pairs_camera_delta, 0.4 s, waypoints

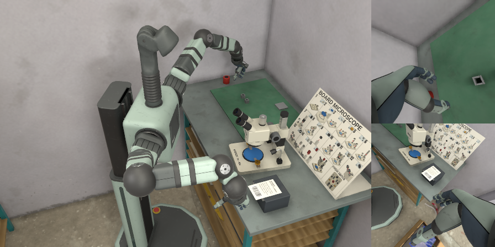R 139 268 1164, -43 59 69, 84 -3 55, 81, tips 13 -10 103, 18 89 104, 3 90 105, -11 90 102. L 302 -267 2029, -21 83 52, -61 31 -73, 53, tips 13 -7 105, 20 -72 106, 6 -72 105, -8 -34 55. Base. Camera 1209, -4 -77 -64

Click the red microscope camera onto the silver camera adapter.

R: position x=+0 y=+0 z=+0 thumb thumb_x=+0 thumb_y=+0 thumb_z=+0 index index_x=+0 index_y=+0 index_z=+0 middle middle_x=+0 middle_y=+0 middle_z=+0 ring ring_x=+0 ring_y=+0 ring_z=+0 | L: position x=-39 y=-36 z=+80 rotation rx=+7.5 ry=-19.6 rz=-26.6 grip=+1 thumb thumb_x=+0 thumb_y=+0 thumb_z=+0 index index_x=+0 index_y=+0 index_z=+0 middle middle_x=+0 middle_y=+0 middle_z=+0 ring ring_x=+0 ring_y=+0 ring_z=+0 | base forward=+0 left=+0 turn_left=+0.0
